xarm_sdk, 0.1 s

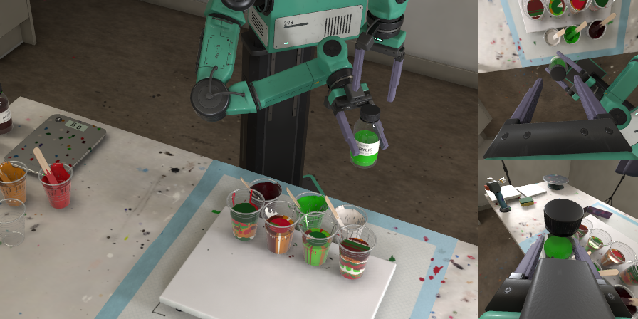R 495 -38 220, 88 2 -47, 3 -100 0, 56. L 479 -38 354, 0 0 -100, -74 -68 0, 64. Camera 1638 -747 1264, -72 26 -64, 33 94 2
right.set_servo_cartesian([495.4, -38.0, 220.3, 179.5, -62.2, 1.9])
right.set_gripper_position(596)
left.set_servo_cartesian([478.9, -38.0, 354.0, 179.8, -0.1, -47.5])
left.set_gripper_position(680)

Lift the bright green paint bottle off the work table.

right.set_servo_cartesian([495.3, -38.4, 220.9, 179.5, -62.2, 1.8])
right.set_gripper_position(487)
left.set_servo_cartesian([478.5, -38.4, 335.4, 179.8, 0.0, -49.8])
